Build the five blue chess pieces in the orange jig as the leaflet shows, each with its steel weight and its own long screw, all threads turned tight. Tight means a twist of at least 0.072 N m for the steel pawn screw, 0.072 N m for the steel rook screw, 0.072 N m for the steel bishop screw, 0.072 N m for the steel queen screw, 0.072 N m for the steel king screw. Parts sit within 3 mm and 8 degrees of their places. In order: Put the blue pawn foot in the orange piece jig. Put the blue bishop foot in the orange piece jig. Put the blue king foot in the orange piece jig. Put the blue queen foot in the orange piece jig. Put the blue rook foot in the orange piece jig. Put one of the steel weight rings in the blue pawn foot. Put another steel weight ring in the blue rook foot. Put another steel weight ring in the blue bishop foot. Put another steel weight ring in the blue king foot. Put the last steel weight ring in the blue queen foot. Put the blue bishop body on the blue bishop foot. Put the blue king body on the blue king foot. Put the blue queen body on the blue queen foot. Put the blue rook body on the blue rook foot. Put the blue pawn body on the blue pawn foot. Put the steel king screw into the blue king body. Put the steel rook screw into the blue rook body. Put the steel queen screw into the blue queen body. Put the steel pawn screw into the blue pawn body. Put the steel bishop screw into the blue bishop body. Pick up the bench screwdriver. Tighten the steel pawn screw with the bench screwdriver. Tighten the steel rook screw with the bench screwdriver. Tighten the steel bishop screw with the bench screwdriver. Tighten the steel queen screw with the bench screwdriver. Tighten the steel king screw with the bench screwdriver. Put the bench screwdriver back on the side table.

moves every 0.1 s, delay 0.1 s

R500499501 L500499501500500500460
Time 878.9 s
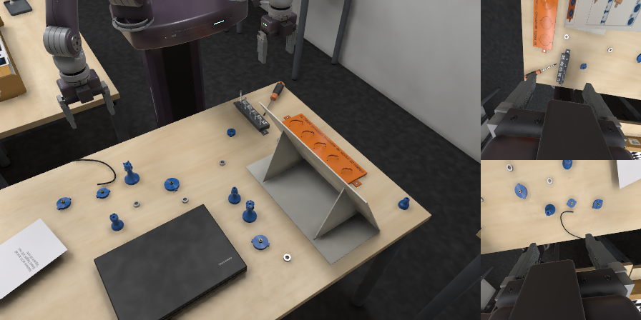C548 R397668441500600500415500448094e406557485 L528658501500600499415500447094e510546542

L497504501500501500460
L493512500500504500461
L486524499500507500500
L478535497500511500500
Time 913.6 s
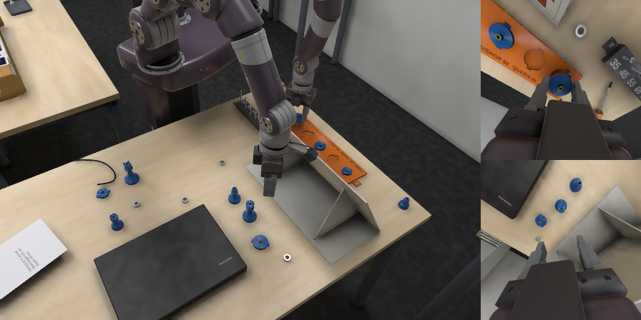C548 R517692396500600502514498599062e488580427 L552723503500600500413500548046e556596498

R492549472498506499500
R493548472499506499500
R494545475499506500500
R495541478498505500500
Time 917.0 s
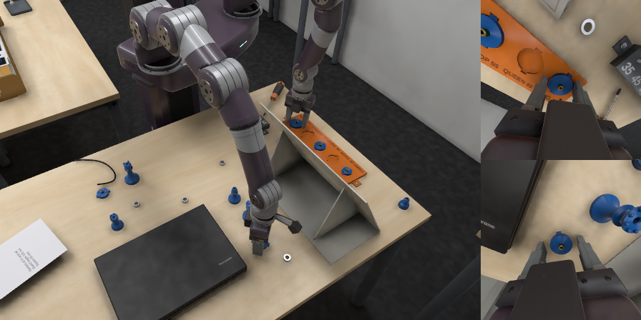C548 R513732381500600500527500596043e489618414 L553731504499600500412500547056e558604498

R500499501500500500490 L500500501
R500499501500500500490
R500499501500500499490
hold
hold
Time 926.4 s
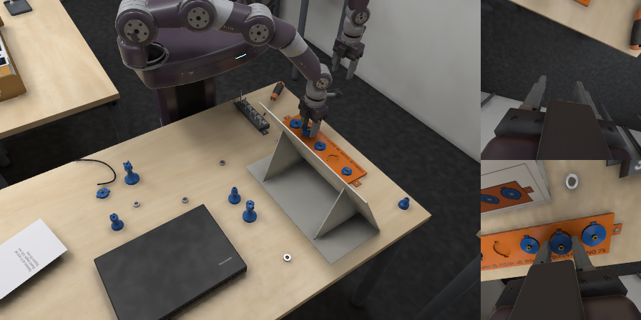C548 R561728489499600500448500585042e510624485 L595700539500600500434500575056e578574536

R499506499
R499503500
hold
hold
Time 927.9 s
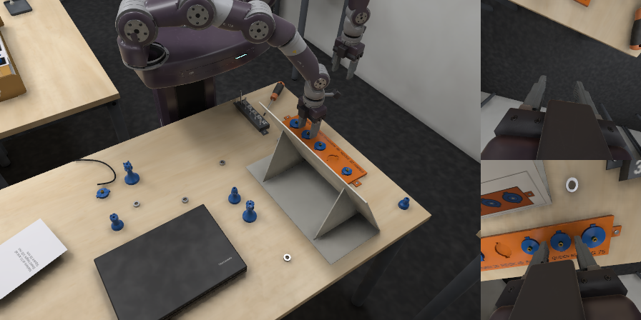C548 R558723488501600500447501585052e509615485 L595700539500600500434500575056e578574536

R460459491500497501500 L492494494500499500500
R457458491500497501500 L484490487500498500500
R456458491500496501500 L473483476500496499500
R456459490500496501500 L465478468500495499500
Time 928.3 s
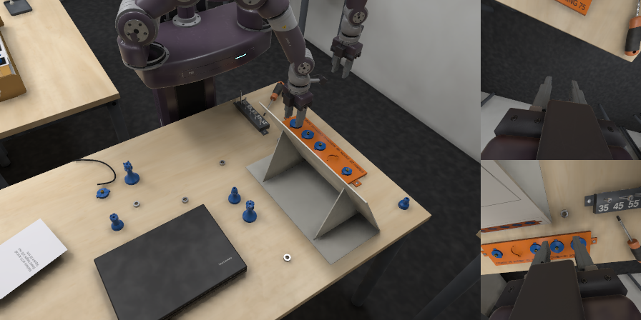C548 R541706485501600500443501582046e502591483 L589696533500600500431500573036e575569532

R457459490500496501500 L460476464500494500500
R457459490500496502500 L459475464500494501500e470475470
R456460490500497502500 L460475464500494501500
R456462490500497502500 L461475464500494501500
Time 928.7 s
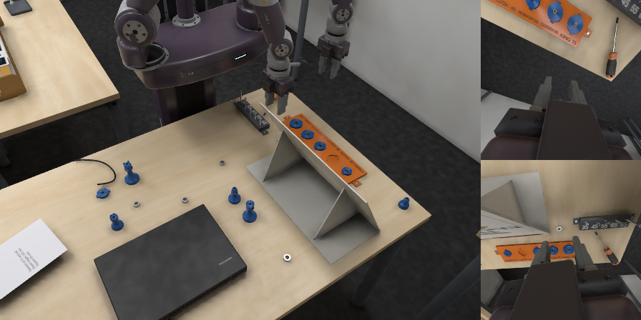C548 R524690480501600500439501579046e489572480 L573686518501600500426500567036e563559519

R456467486500496501500 L461474464500494500500
R454475482500496501500 L462473464500494501500
R453486476500496501500 L462473463500494501500
R454497471500495502500 L463473463500494501500
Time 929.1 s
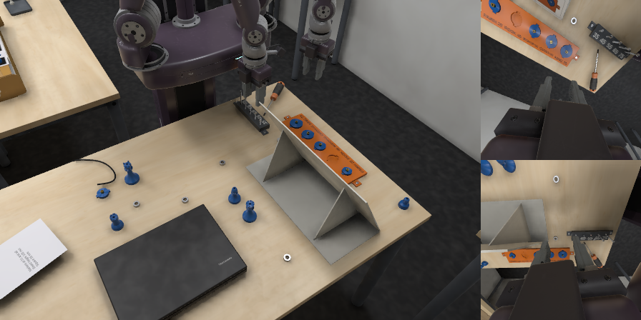C548 R505679473501600501434501575046e474559476 L558677502502600499420502560036e547550507

R455507467499495502500 L457473467502494502500
R456513466499496501500 L460473465501494501500
R456516465499496501500 L460475463499494501500
R457517464499496501500 L460476463499494501500
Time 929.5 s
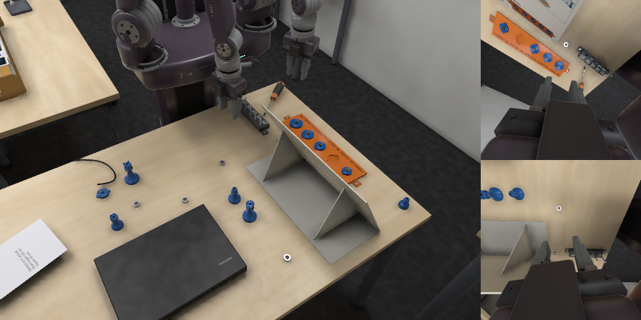C548 R487684459500600500429500571046e469560466 L540666487502600500415501552036e526543508

R456518464500495501500 L460476463499494502500
R456517465500495500500 L461476463500494502500
R456517466500496500500 L461477462500494502500
R456516468500496500500e464516468 L460478462499494501500
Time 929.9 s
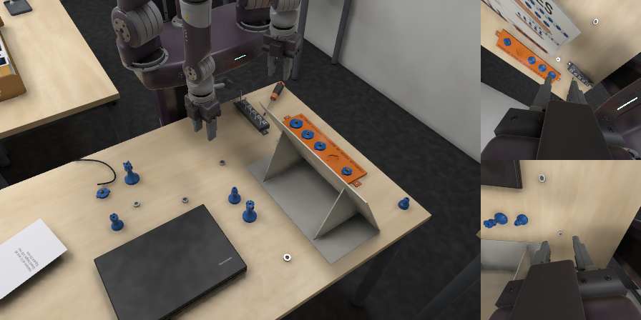C548 R469692445500600501425500566046e465565448 L524656472501600501411501545036e516541510

R454516469499495500500e463516468 L459486464499494501500
R454516469498495500500e459517469 L460498465499494502500
R453519473498496501500 L462515468499495502500
R453519474499496501500 L464527471499495501500
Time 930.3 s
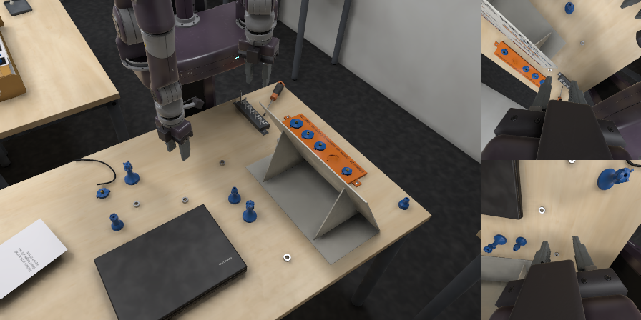C548 R449700433501600501421501561046e448573433 L508655457501600500407501537036e510543501

R452520474499496501500e455521470 L465536473499495501500
R452520474499496501500 L466540475499495502500
R450520477499495502500 L467542476499496502500
R449518480499495502500 L467542476499496501500
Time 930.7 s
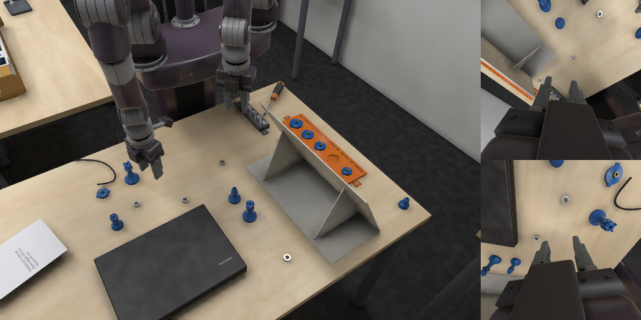C548 R428708423501600501417500556046e428581423 L494671446501600501405500531036e501554482

R448516489499496501500 L467542476499495501500
R446515498499496501500 L467542476499495501500
R445514506499495501500 L467542477499496501500
R447513512499495501500 L467542477499496501500
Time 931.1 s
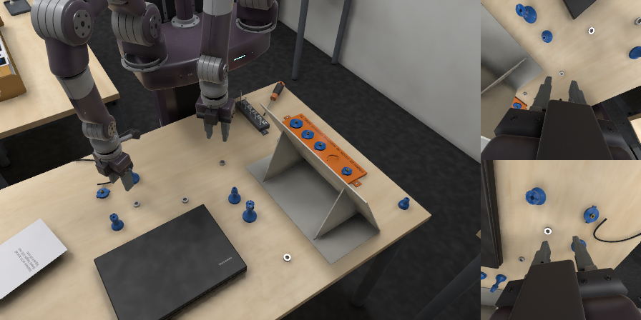C548 R406715421501600500413501550046e407588424 L480689436501600501403500524036e491571469

R454512514499496501500 L468542476498496501500
R462511512500497501500 L468543475498495501500
R477511507 L468542475499495501500
R489511503500499501500 L468542476499496501500
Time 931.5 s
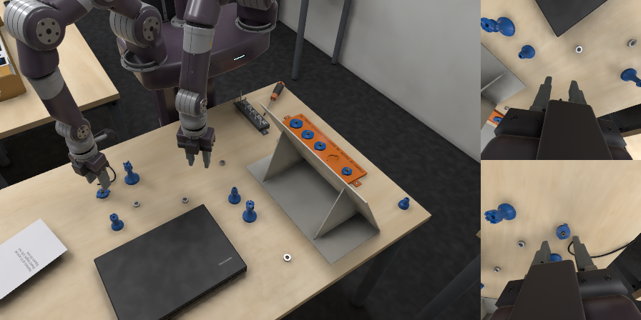C548 R390720426501600500411501546046e393593430 L466707426501600501402500518036e481591461

R497507501 L470540477499496501500
Re496503496 L474536481498496501500
L484528488
L492519495
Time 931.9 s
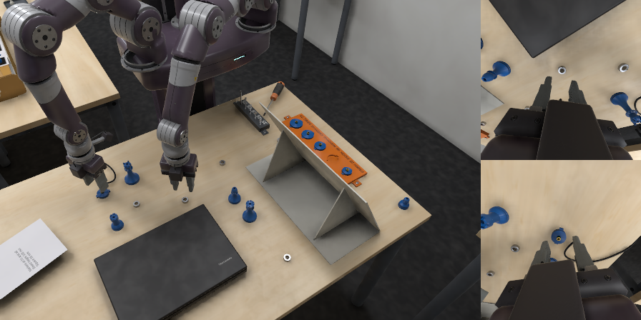C548 R389722426500600500411500545046e392595429 L456722419501600501401500513036e476610458

L498509498
Le501510504
L500500500
L500499501500500500500
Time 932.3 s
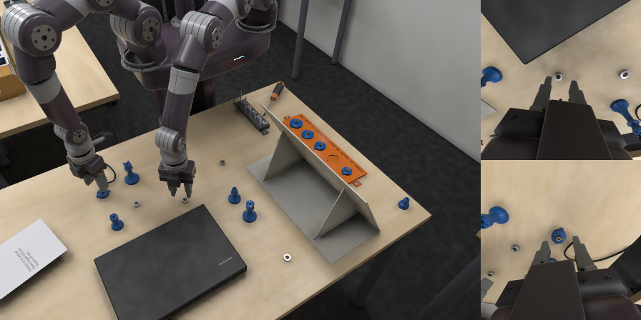C548 R389722426500600500411500546046e392595429 L455725418500600500401500513036e476614459

hold
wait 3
L501499501
R501499502 L502499502
hold
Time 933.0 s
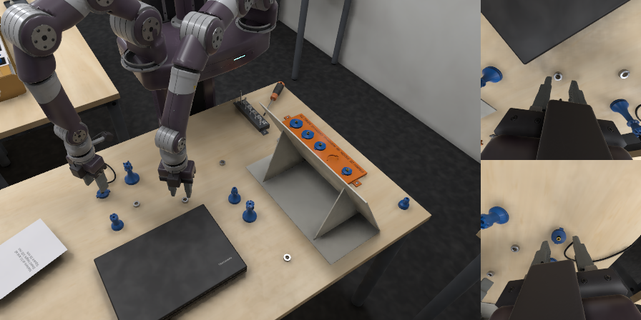C548 R389722426500600500411500545046e392595429 L456725418500600500401500513036e476614459

hold
hold
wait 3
R502506500 L502506500
R504513500500499500500 L504513499
